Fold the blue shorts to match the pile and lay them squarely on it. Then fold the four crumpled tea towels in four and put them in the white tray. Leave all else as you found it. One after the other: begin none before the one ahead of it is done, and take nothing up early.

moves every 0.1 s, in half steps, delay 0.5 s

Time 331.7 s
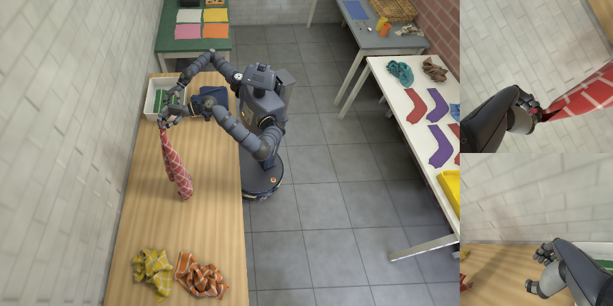C558 R408795525503562421400500496044t515518624i521576626m504576625r487576622l472579609e468782635 L428710413435521427575500434000t516453621i522441626m504446624r488449622l472447609e537740400

R505514507 L500560527501516498500e514524485
R506514505500498500500 L501558530500516500500
R506516505498498499500 L500554536500514500500
R505516507497498501500 L501550543500514500500
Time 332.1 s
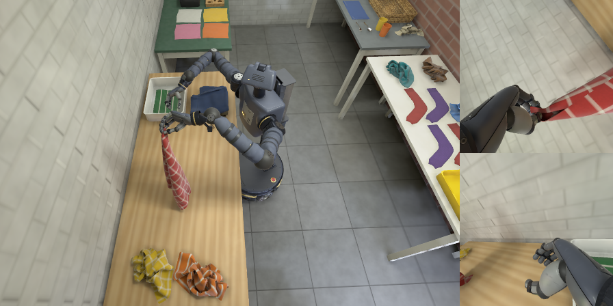C558 R410800527505560420400500494044t515518624i521576626m504576625r487576622l472579609e471783637 L428722417424520439563500422000t516453621i522441626m504446624r488449622l472447609e540748394

R504516509 L501546547500514500500
R505516507500498500500 L504540551500512500500
R505514507500496500500 L504536555501510498500
R505512507 L503534557501510498500
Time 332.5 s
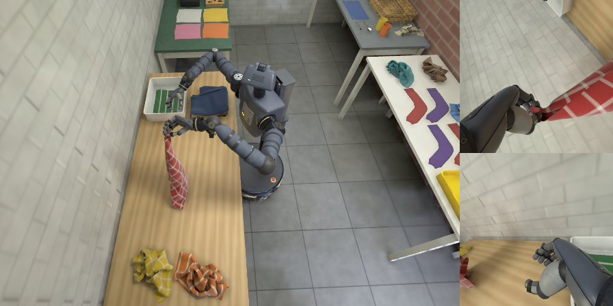C558 R411803528506560420400500493044t515518624i521576626m504576625r487576622l472579609e473783638 L428733423418520447555500416000t516452621i522441626m504446624r488449622l472447609e542754391

R505512507498498499500 L502528559500510500500
R506512505 L503524562500510500500
R504510506498498499500 L505516563500510500500e477492511
R504510506 L504510564500510500500e476488513
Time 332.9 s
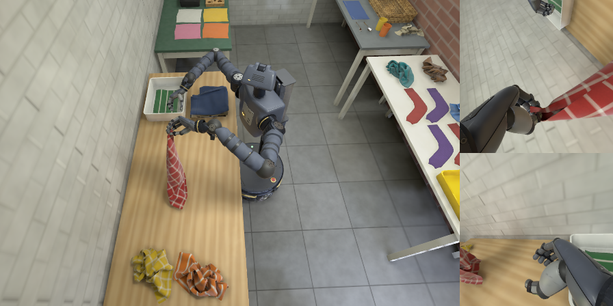C558 R412806529507560420400500491044t515518624i521576626m504576625r487576622l472579609e475784639 L428743434413520454547500412000t516452621i522441626m504446624r488449622l472447609e540757390

R504510506 L503506566500508500500
R504510506500498500500 L503506566500506500500t502481490
R503508504 L503504566500506500500
R503508504 L503502566
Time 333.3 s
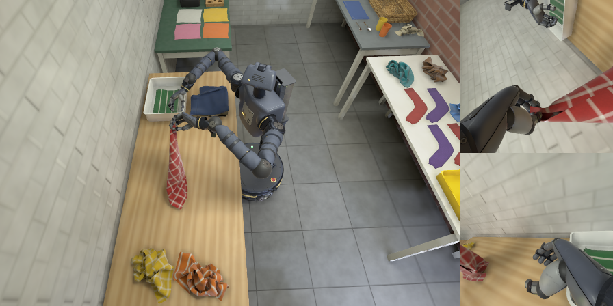C558 R413809531509559419401500489044t515518624i521576626m504576625r487576622l472579609e477783640 L428749448410521462539500408000t516452621i522441626m504446624r488449622l472447609e536757391

R503508504498500499500 L503502566500504500500
R503506504 L503502566500506500500
R502506505 L503502566500506500500
R501506503499498502500 L504500564e465482534
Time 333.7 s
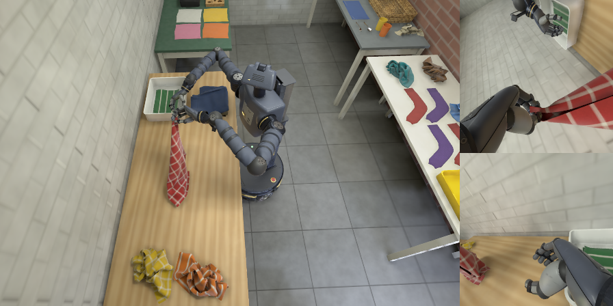C558 R413811532510558419401500488044t515518624i521576626m504576625r487576622l472579609e478783641 L429750461408521466535500406000t516452621i522441626m504446624r488449622l472447609e528755395

R501504503 L503500553499504502500e472486529
L501498538e480490522
L500500518500502500500
L502500505
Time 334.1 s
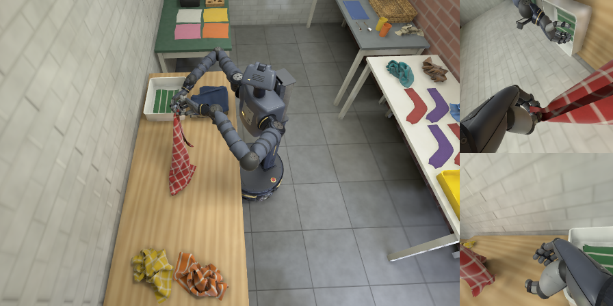C558 R414812533510558419401500488044t515518624i521576626m504576625r487576622l472579609e479783641 L429751475407521469532500405000t516452621i522441626m504446624r488449622l472447609e520753401

hold
hold
hold
hold
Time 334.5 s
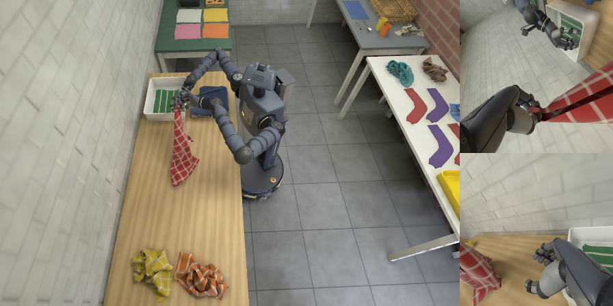C558 R414813533510557419401500487044t515518624i521576626m504576625r487576622l472579609e480783641 L429751486407520471530500405000t516452621i522441626m504446624r488449622l472447609e515750406

hold
hold
hold
hold
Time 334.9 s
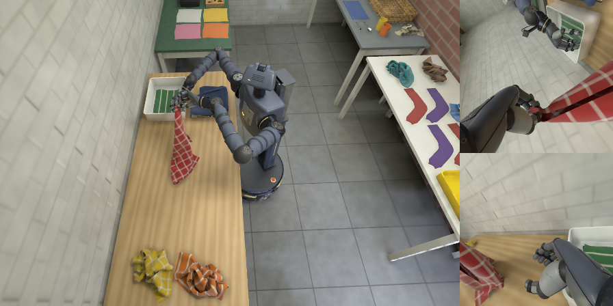C558 R414813533510557419401500487044t515518624i521576626m504576625r487576622l472579609e480783641 L429751486407521471529500404000t516452621i522441626m504446624r488449622l472447609e515750406

hold
hold
hold
hold
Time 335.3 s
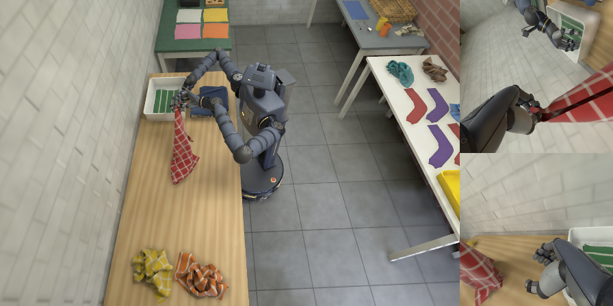C558 R414813533510557419401500487044t515518624i521576626m504576625r487576622l472579609e480783641 L429751486406521471529500404000t516452621i522441626m504446624r488449622l472447609e515750406

hold
hold
hold
hold
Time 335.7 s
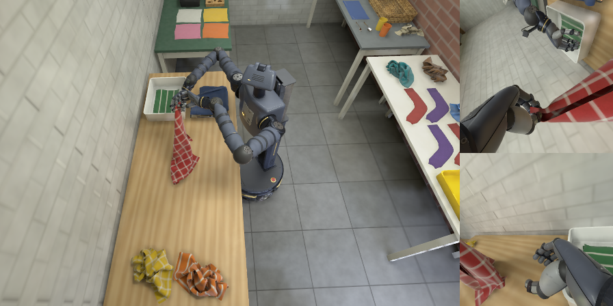C558 R414813533510557419401500487044t515518624i521576626m504576625r487576622l472579609e480783641 L429751486406521471529500404000t516452621i522441626m504446624r488449622l472447609e515750406

hold
hold
hold
hold
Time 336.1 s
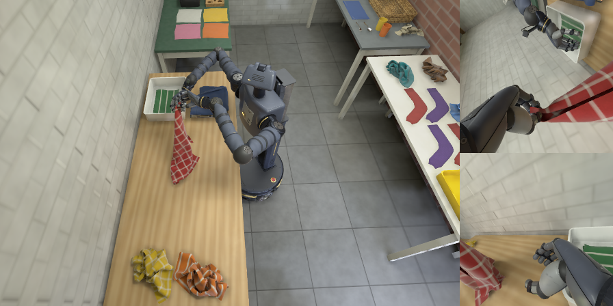C558 R414813533510557419401500487044t515518624i521576626m504576625r487576622l472579609e480783641 L429751486406521471529500404000t516452621i522441626m504446624r488449622l472447609e515750406

hold
hold
hold
hold
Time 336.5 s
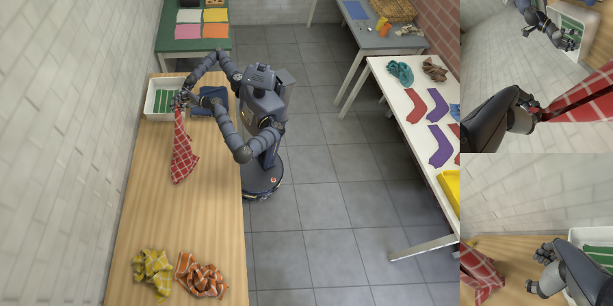C558 R414813533510557419401500487044t515518624i521576626m504576625r487576622l472579609e480783641 L429751486406521471529500404000t516452621i522441626m504446624r488449622l472447609e515750406

hold
hold
hold
hold
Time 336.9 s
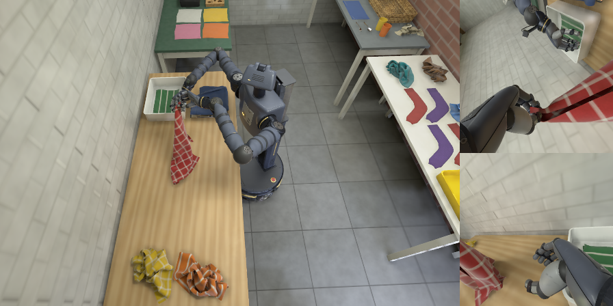C558 R414813533510557419401500487044t515518624i521576626m504576625r487576622l472579609e480783641 L429751486406521471529500404000t516452621i522441626m504446624r488449622l472447609e515750406

hold
hold
hold
hold
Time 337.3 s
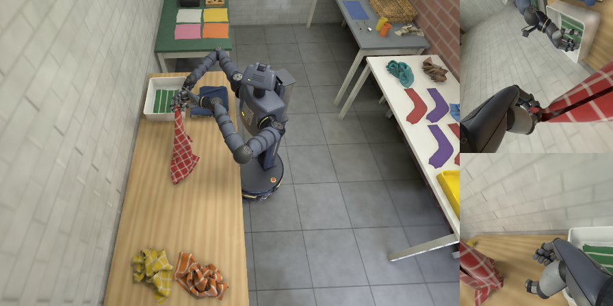C558 R414813533510557419401500487044t515518624i521576626m504576625r487576622l472579609e480783641 L429751486406521471529500404000t516452621i522441626m504446624r488449622l472447609e515750406

hold
hold
hold
hold
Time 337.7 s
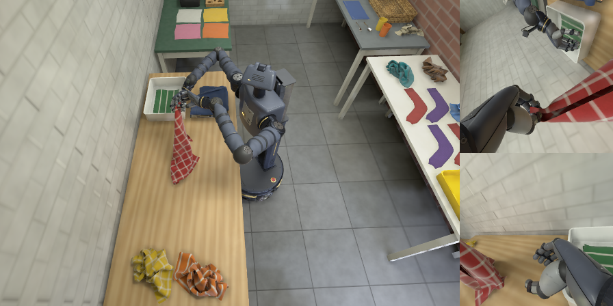C558 R414813533510557419401500487044t515518624i521576626m504576625r487576622l472579609e480783641 L429751486406521471529500404000t516452621i522441626m504446624r488449622l472447609e515750406

R505500498504504497500t500496500i500504500m500504500r500505500l500504500 L500506500
R509498496510510498500 L500514500
R515494492516518499500 L499522497
R516492490519524498500 L499528497
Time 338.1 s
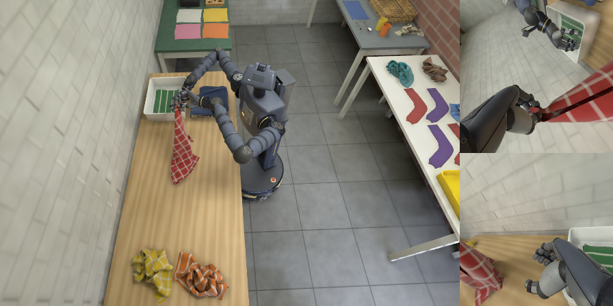C558 R414813533510557419401500487044t515518624i521576626m504576625r487576622l472579609e480783641 L429751486406521471529500404000t516452621i522441626m504446624r488449622l472447609e515750406

R518492491521528497500 L497532496
R519494489521528497500 L497532496
R519494489521526497500 L496532496
R520496487521526497500 L496532494
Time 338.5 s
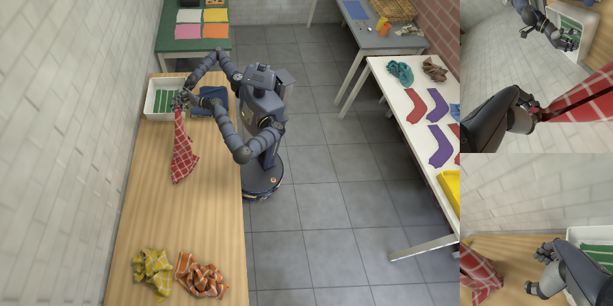C558 R416813533505563422400501494051t515514624i521580626m504580625r487581622l472582609e479783641 L429753486406521471529500404000t516452621i522441626m504446624r488449622l472447609e515752405

R520498487523524498500e436490457 L496532494
R521498486522516500500 L496532494
R521500486522500500500 L493532492
R520504487524482501500 L492532489
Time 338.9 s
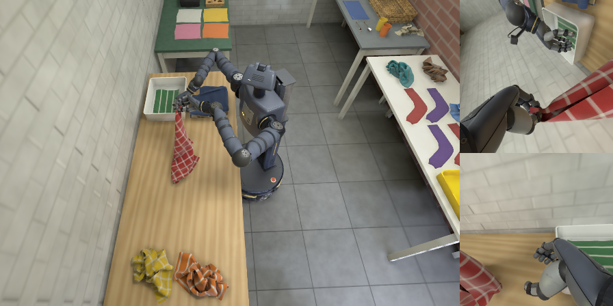C558 R419812531491574433401502515051t515514624i521580626m504580625r487581622l472582609e471783637 L429760485407521471530500404000t516452621i522441626m504446624r488449622l472447609e513757404

R517504488523474503500 L491532487
R520504487522474504500 L490532484
R521504486521474504500 L487532480
R521506484521474502500e486488484 L487532476
